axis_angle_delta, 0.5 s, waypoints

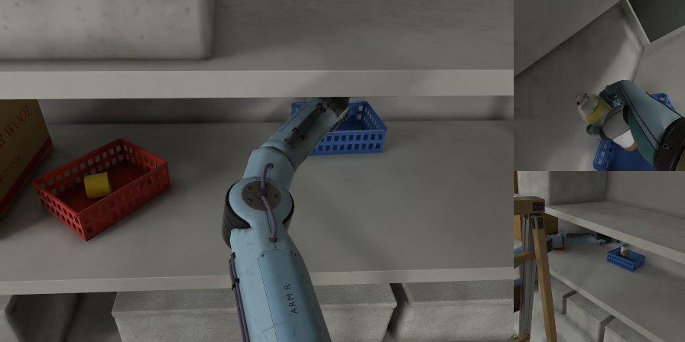R 20 -1032 208, 19 -97 -18, -98 -20 2, 50, tips 15 14 124, 21 78 125, 4 79 126, -13 79 121, -27 74 109. Camera 293 -22 617, -5 -81 -59, -100 5 1

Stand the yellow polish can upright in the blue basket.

position: 0.0 0.6 -6.5; rotation: -0.79 0.61 -0.03 2.5; gripper: 3.5; thumb: 0.1 3.2 -0.8; index: 0.0 -1.6 -0.3; middle: 0.0 -1.1 -0.2; ring: 0.0 -0.4 0.0; little: 0.0 0.0 0.0
